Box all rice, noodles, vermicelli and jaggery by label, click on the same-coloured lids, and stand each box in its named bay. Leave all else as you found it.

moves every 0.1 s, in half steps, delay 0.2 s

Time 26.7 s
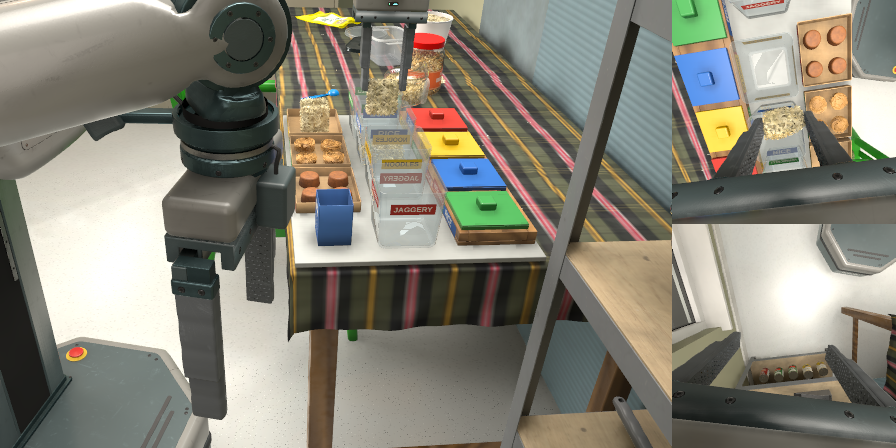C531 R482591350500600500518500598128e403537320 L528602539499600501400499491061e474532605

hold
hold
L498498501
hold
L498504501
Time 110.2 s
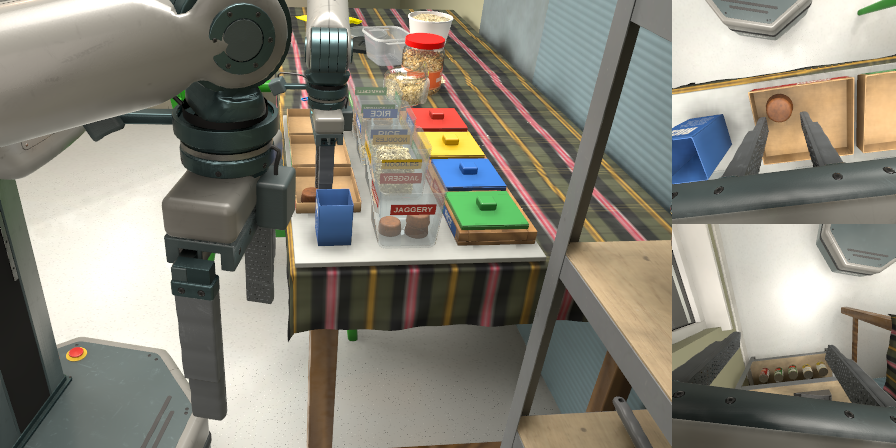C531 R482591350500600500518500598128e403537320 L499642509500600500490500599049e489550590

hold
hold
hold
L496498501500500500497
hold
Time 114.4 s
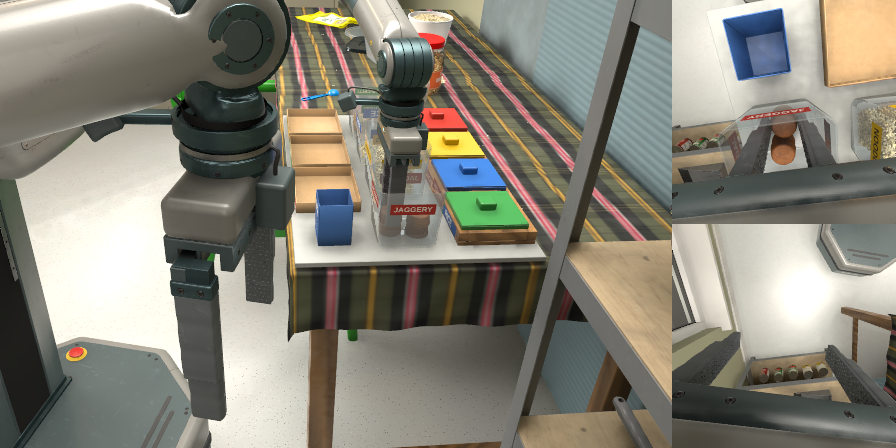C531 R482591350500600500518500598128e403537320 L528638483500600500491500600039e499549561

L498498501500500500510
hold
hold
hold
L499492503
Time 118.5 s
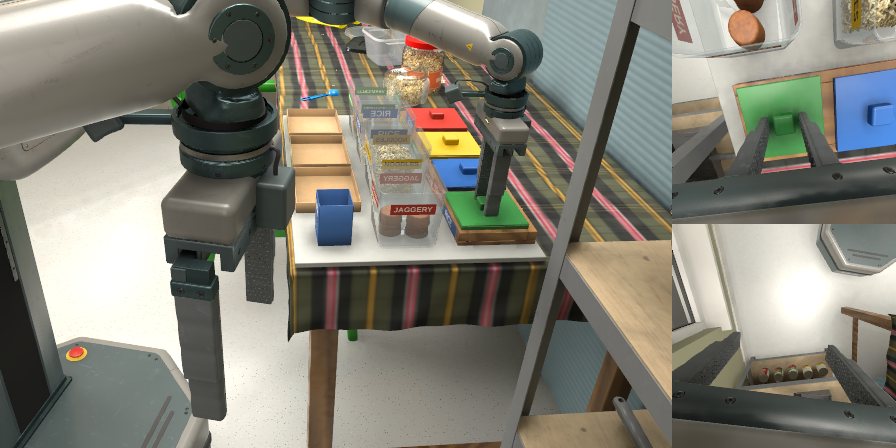C531 R482591350500600500518500598128e403537320 L571636493500600500491500600044e502557542

L497498503500500500495
hold
L499498503500500500495
hold
L498498501500500500495
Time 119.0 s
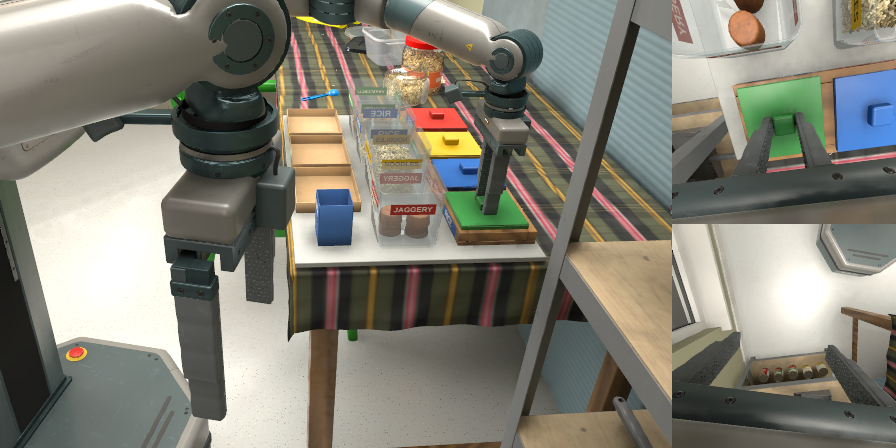C531 R482591350500600500518500598128e403537320 L571636493500600500491500600034e502557542

hold
L497492503500500500495
L494464508
L493430517500500500504
L487400536
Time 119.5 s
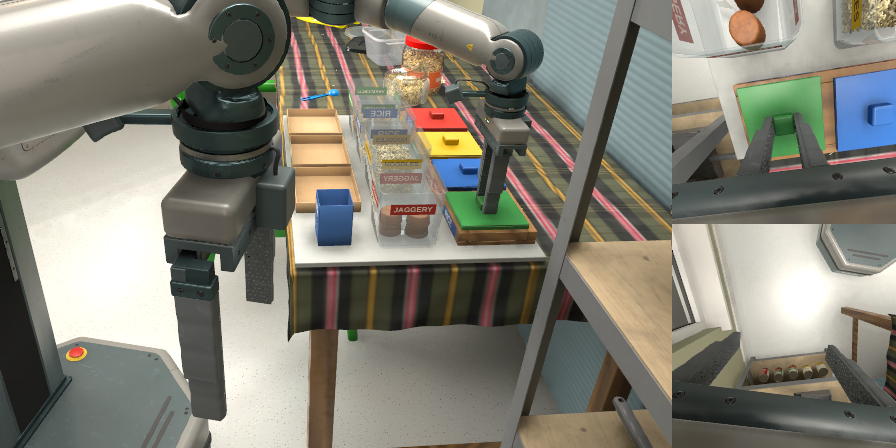C531 R482591350500600500518500598128e403537320 L571636492500600501491499600029e502557542

L480386558
L470394585e482434589
L462408604e474440609
L457428621e469452619
L454444630e461466626
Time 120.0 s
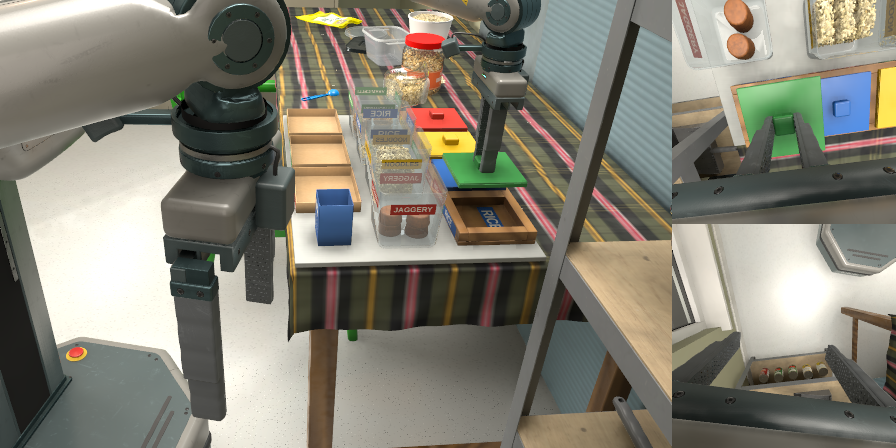C531 R482591350500600500518500598128e403537320 L568618501501600501491499600029e500547552

L452460635e457478625
L449472640e451486625
L450482642
L450488642
L450494642
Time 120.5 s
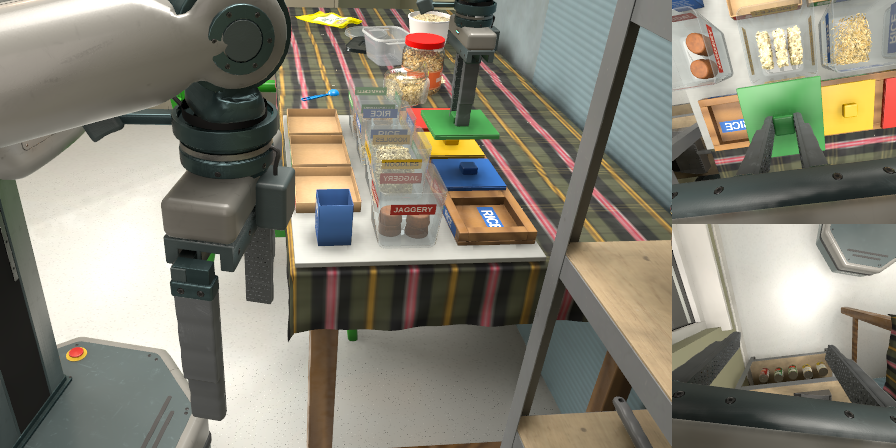C531 R482591350500600500518500598128e403537320 L560609526501600500491500600029e493539577

L450498642
L450498642
L450498642e430510596
L450498642e428512591
L449500640e428514584
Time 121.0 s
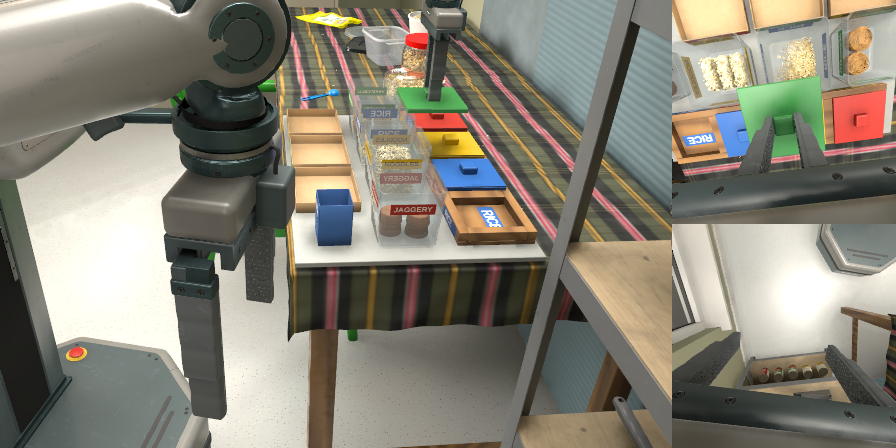C531 R482591350500600500518500598128e403537320 L552608551501600500491500600029e481540600

L451500640e426514579
L453500637
L457500625
L462500604
L473500569500500500500
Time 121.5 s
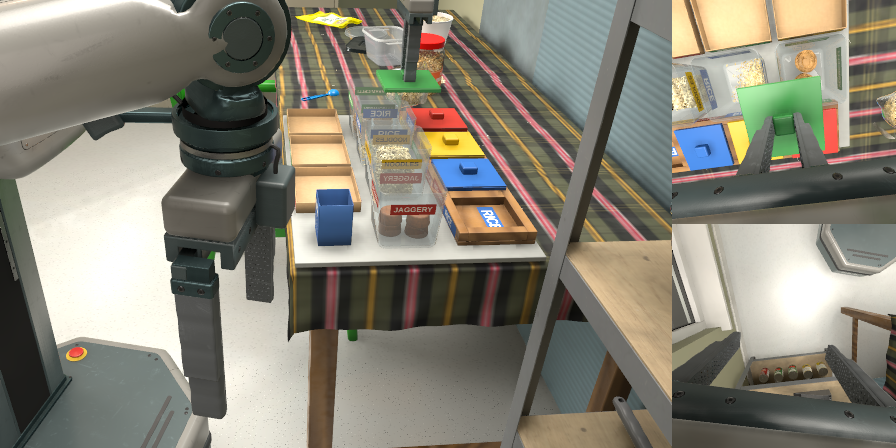C531 R482591350500600500518500598128e403537320 L543608578501600500491500600029e466542617

L485498537
hold
hold
hold
hold
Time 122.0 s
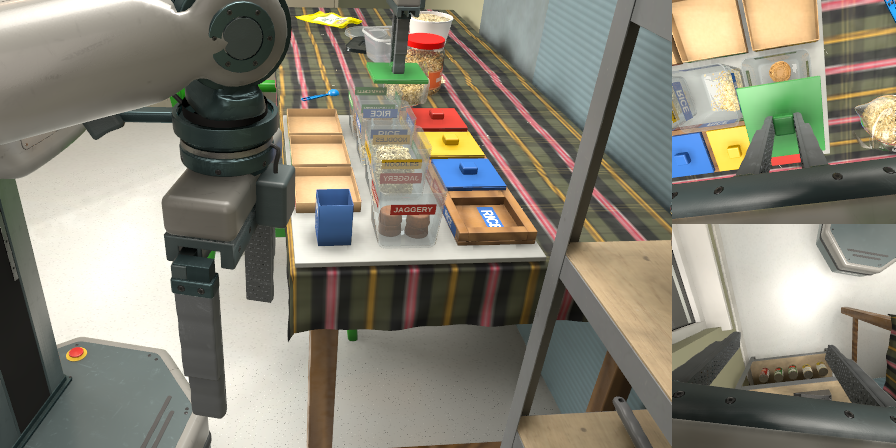C531 R482591350500600500518500598128e403537320 L538608592500600500491500600029e458544624

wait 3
L497498499
hold
hold
L467504497495500504500
L439514496490500508500
L429522497488498508500
L440528498
L463528498493500505500
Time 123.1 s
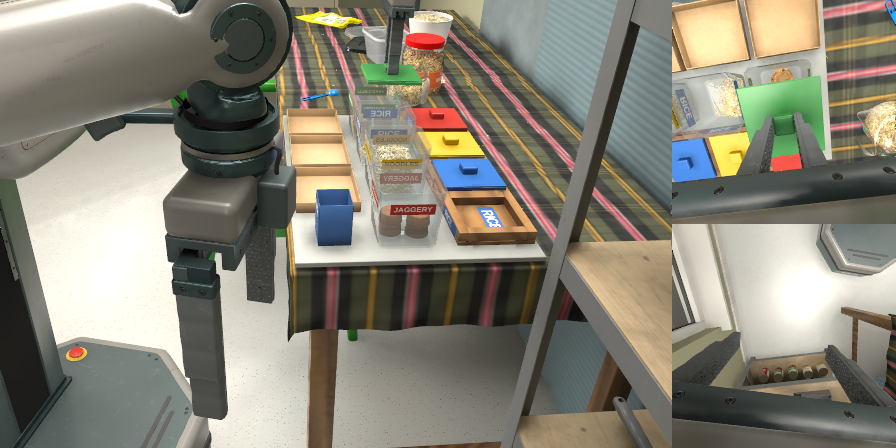C531 R482591350500600500518500598128e403537320 L535609592499600498491501600029e456545625

L480526496497500503500
L489518493
L491510493
L491504493501500497500
L494504496505500496500
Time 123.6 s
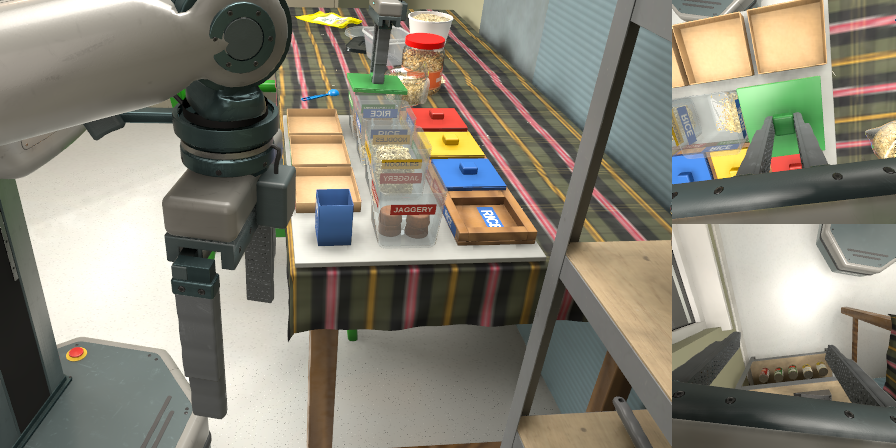C531 R482591350500600500518500598128e403537320 L527615591496600494490505599029e452548629

L497508497508500493500
L497512499510500492500
L498520501508500493500
L499526503
L499534503501500497500e500502500
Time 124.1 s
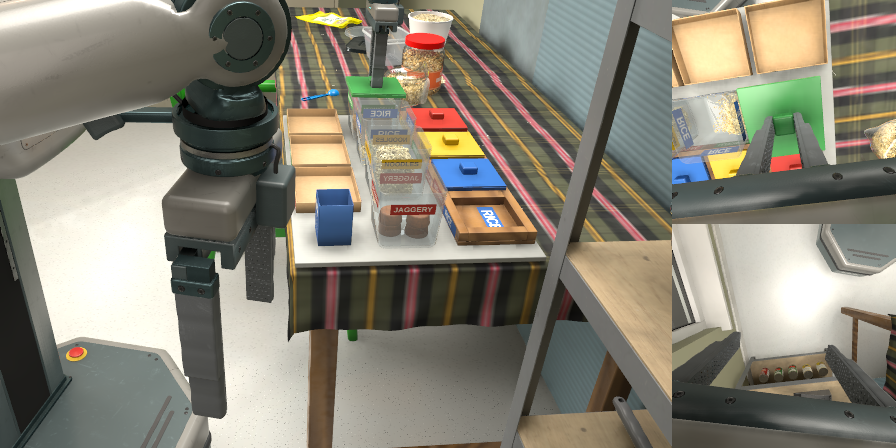C531 R482591350500600500518500598128e403537320 L527616590499600498490502600029e451549630

L499542503
L499542503
L499538504
L498522505
L498504505
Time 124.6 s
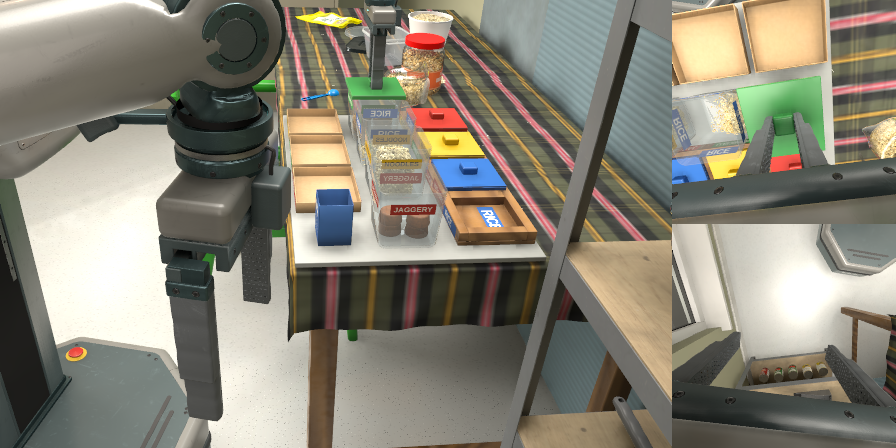C531 R481591350500600500518500598128e403537320 L527617590502600500490500600029e451548630

L498500505
hold
hold
hold
hold
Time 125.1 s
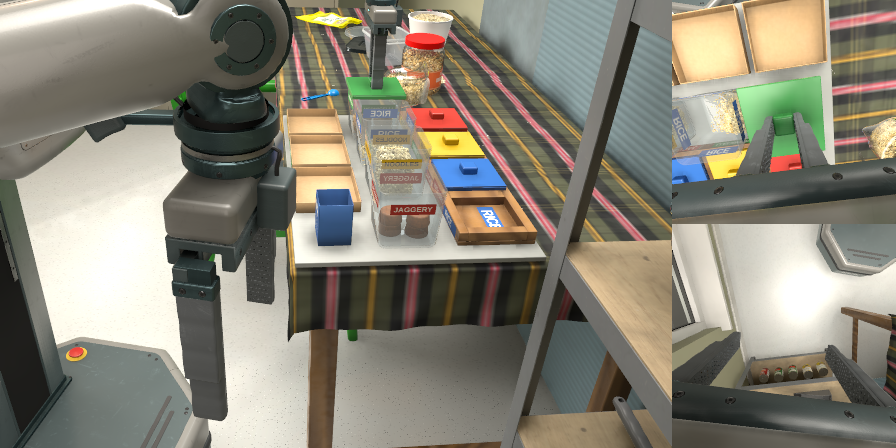C531 R482591350500600500518500598128e403537320 L527617590501600500490500600029e450548630

hold
L498500501500500500511
hold
L498496501
L503464501
L516436503
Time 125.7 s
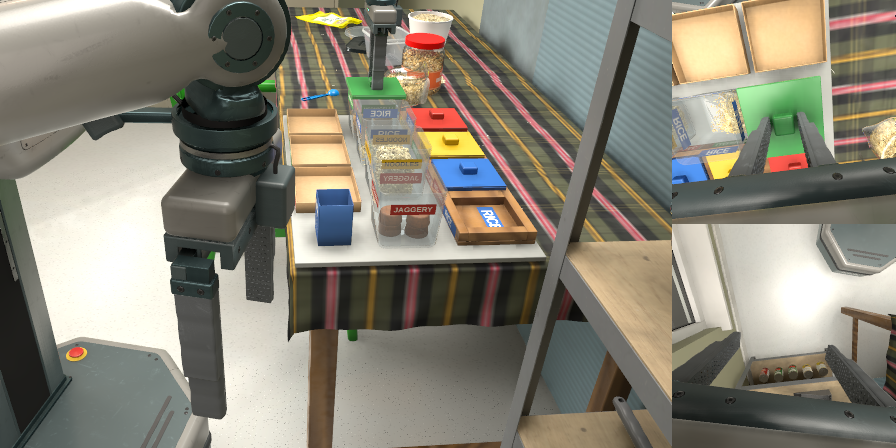C531 R482591350500600500518500598128e403537320 L527617590501600500490500600040e450548630

L553438505
L592468508501500502500
L621514513
L634548515e606502414
L634568515e609512405
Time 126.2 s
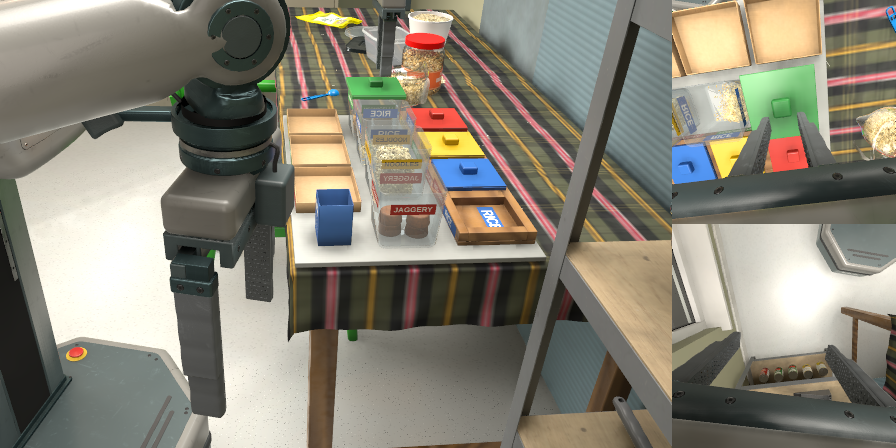C531 R482591350500600500518500598128e403537320 L531609591501600499490501600040e455546627

L628578515
L605582514
L577580509
L545560508
hold
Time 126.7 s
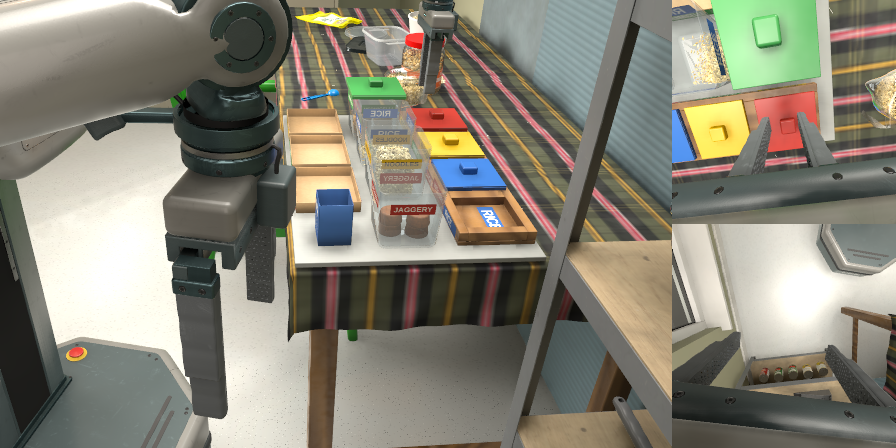C531 R482591350500600500518500598128e403537320 L558621594499600499490501600040e474548609

hold
hold
hold
hold
L498514501
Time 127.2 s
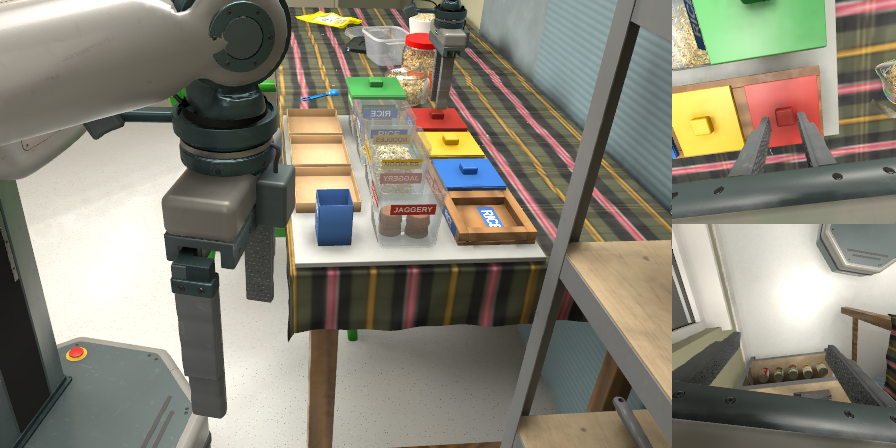C531 R482591350500600500518500598128e403537320 L564628595500600500490500600040e479552604

L497528503
L497542503
L499542503
L498532501
hold
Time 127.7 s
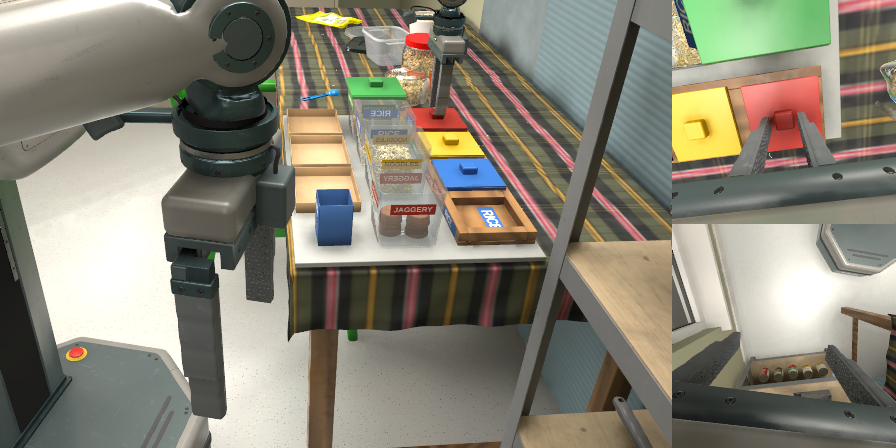C531 R482591350500600500518500598128e403537320 L564632595500600500490500600040e479554604

hold
hold
hold
L498498501502500499495
hold
L498498501500500500495
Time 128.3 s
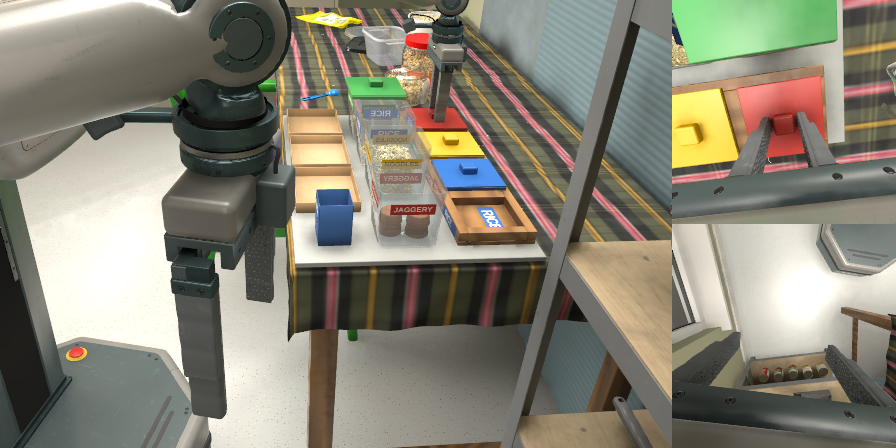C531 R482591350500600500518500598128e403537320 L564636595500600500490500600040e479556604

L497498499500500500500
L497498499500500500495
hold
L498498501500500500495
hold
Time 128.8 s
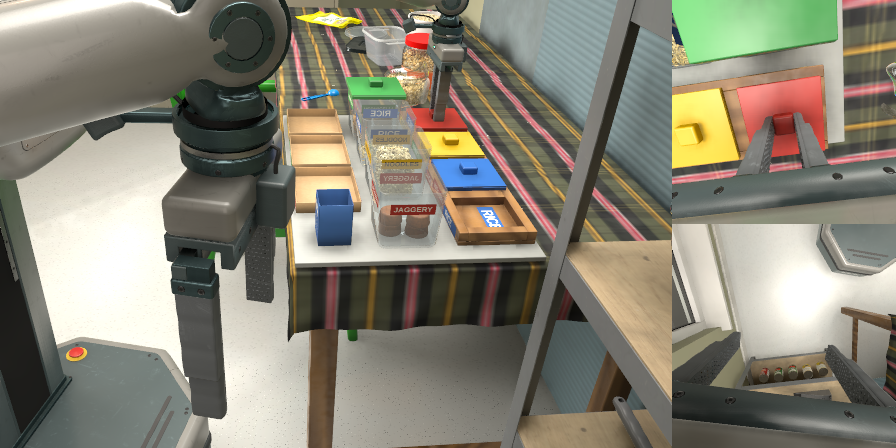C531 R482591350500600500518500598128e403537320 L564636595500600500490500600029e480556604

L499478496
L496444489500500500504
L494408470
L488386447
L484386417
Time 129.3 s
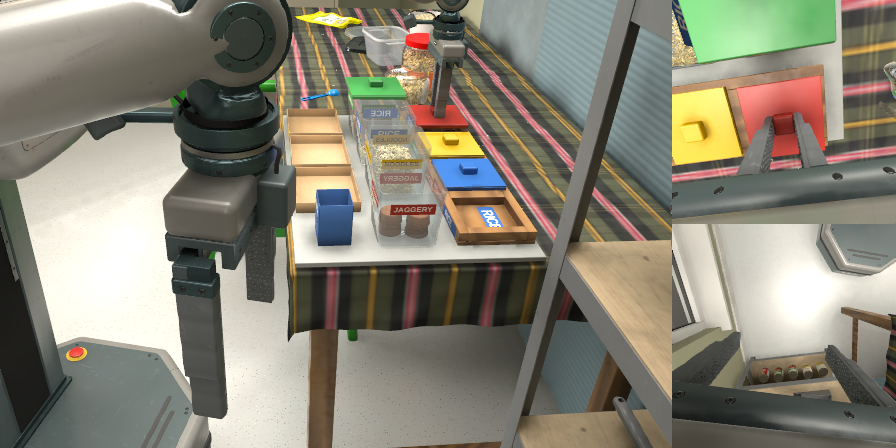C531 R482591350500600500518500598128e403537320 L564634594500600500490500600029e479555604

L479400391e508446480
L476420371e514452472
L475440361e521460463
L472456353e525468457
L473468349
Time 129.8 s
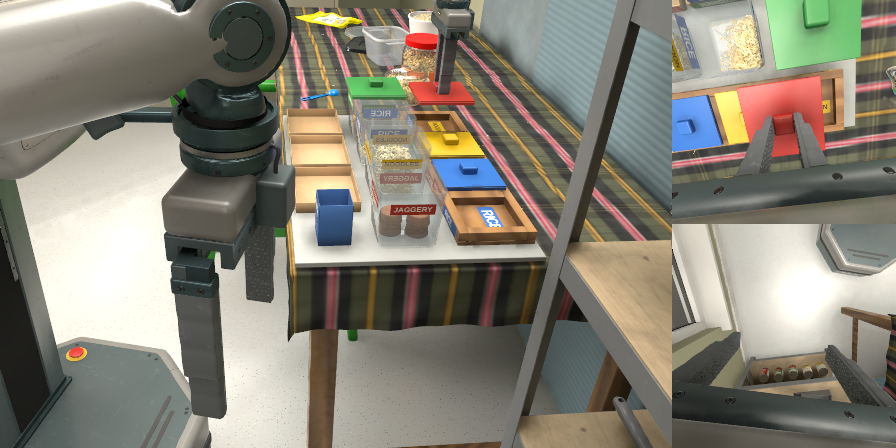C531 R482591350500600500518500598128e403537320 L561613576500600501490499600029e479544603

L470478347
L471486345
L471492345
L471498345
L471498345e539488418
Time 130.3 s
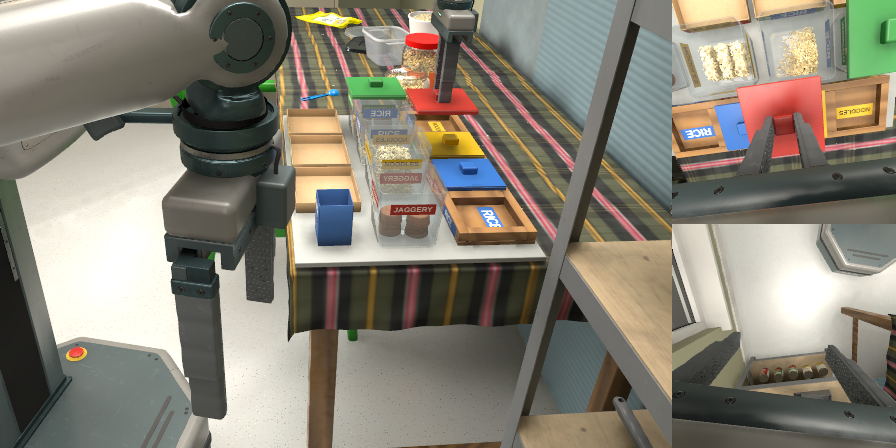C531 R482591350500600500518500598128e403537320 L556608550500600501490499600029e484539595

L471500345e539488412
L471498345e539490406
L471498345e537490400
L471500345
L472500347500502500500
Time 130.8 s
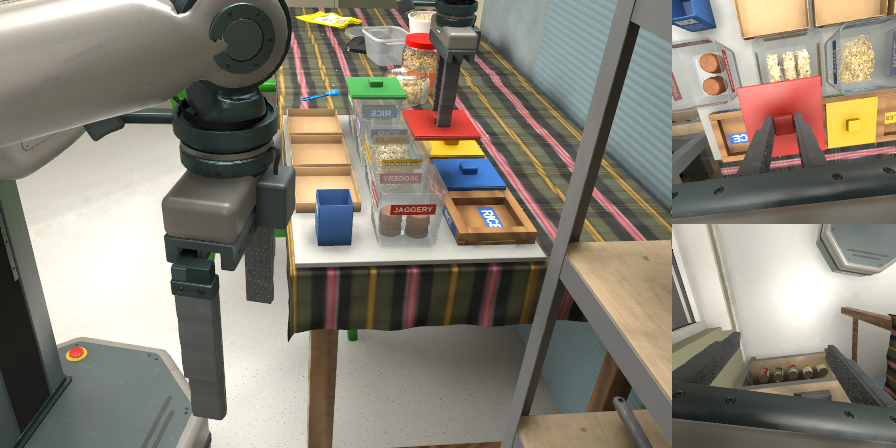C531 R482591350500600500518500598128e403537320 L551608520500600501490499600029e491537580

L473500357
L477500373
L482500405
L487500443
L493498475497500499500
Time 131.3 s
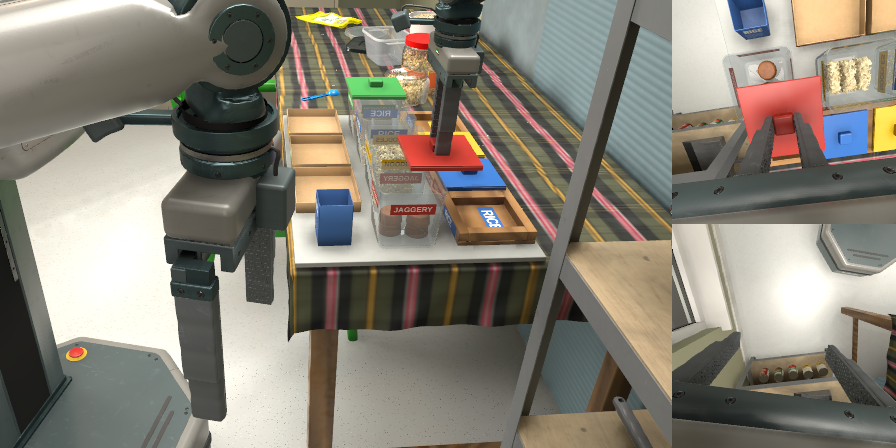C531 R482591350500600500518500598128e403537320 L546608489500600501491499600029e497535560

hold
hold
hold
hold
hold
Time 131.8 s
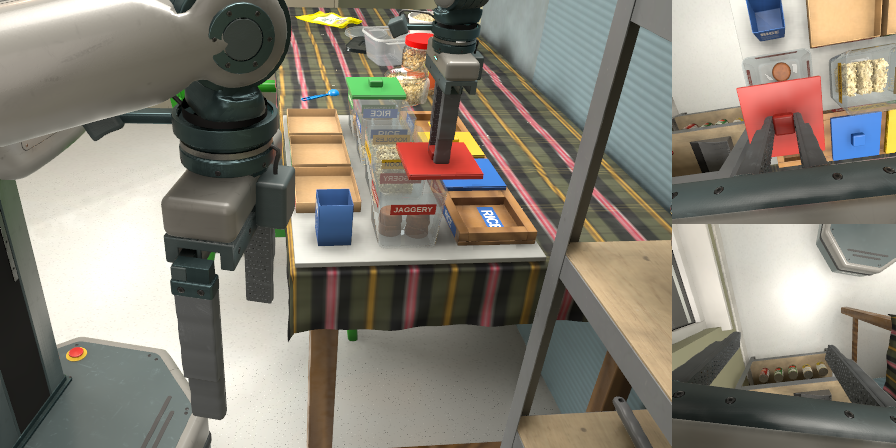C531 R482591350500600500518500598128e403537320 L545609484500600500491500600029e498536555

hold
hold
L498498505
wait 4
L467504503495500504500
L440512504490498508500
L431522503489498510500e494514544
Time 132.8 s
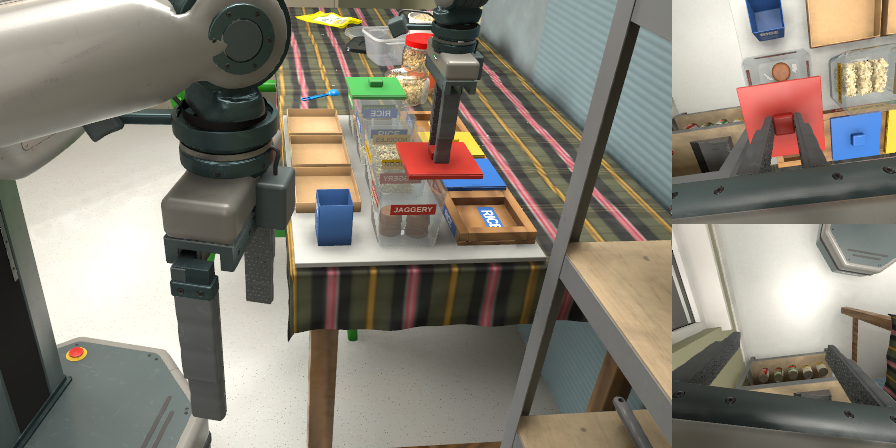C531 R482591350500600500518500598128e403537320 L545609484500600500491500600029e498536555

L441528501490500508500
L462528501494500506500
L479526501
L489518498
L490510495
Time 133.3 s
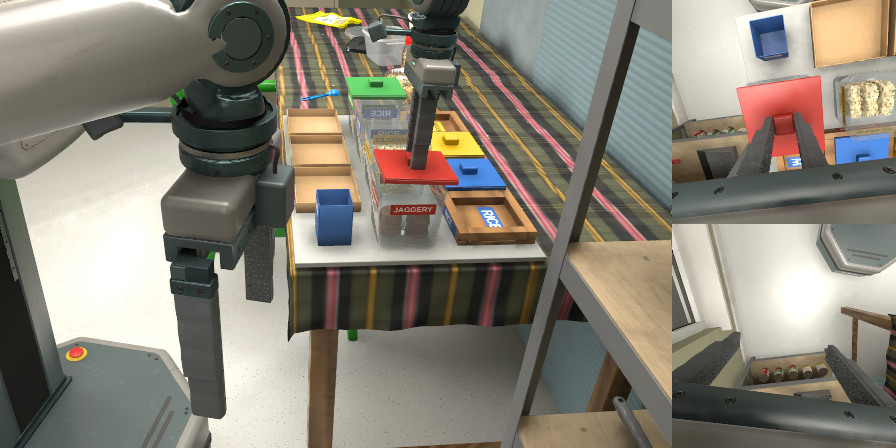C531 R482591350500600500518500598128e403537320 L535612484496600495491505599029e497538562

L492506494501500497500
L494506496503500497500
L497508499508500493500
L499512503510500492500
L499520504508500493500
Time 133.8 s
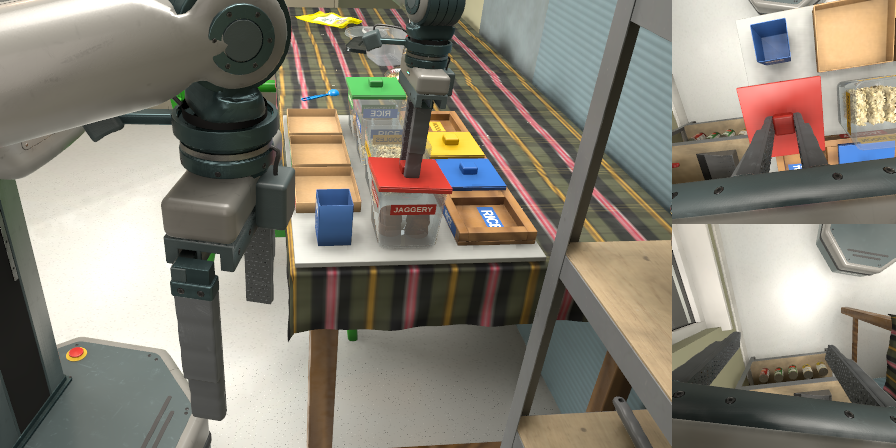C531 R482591350500600500518500598128e403537320 L534615483496600495490505599029e497539562

L499526504
L499534504501500497500
L499542504
L499544504
L499538504
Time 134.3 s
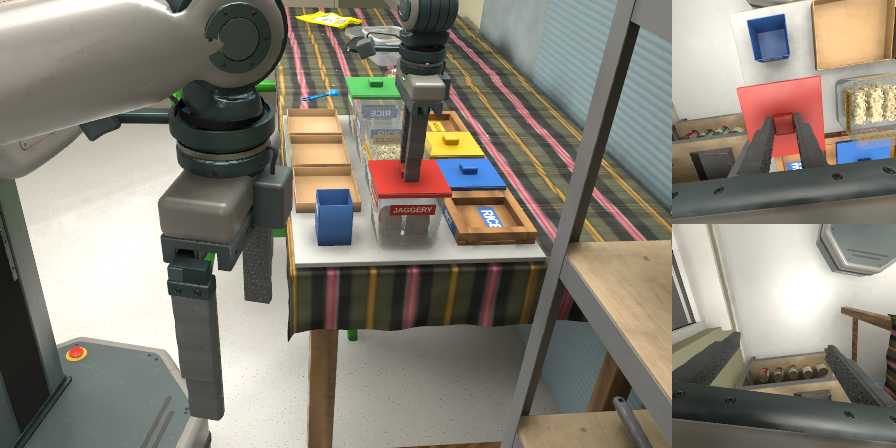C531 R481591350500600500518500598128e403537320 L534617483500600500490500600029e498538559

L499522504
L499506504
L498502505
hold
L498502505
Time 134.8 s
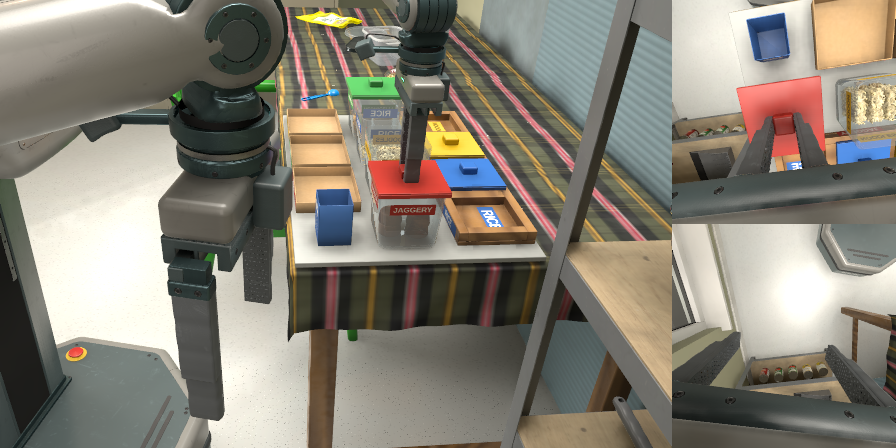C531 R481591350500600500518500598128e403537320 L534617483500600500490500600029e498539559

hold
hold
hold
L499502504501500502511
hold
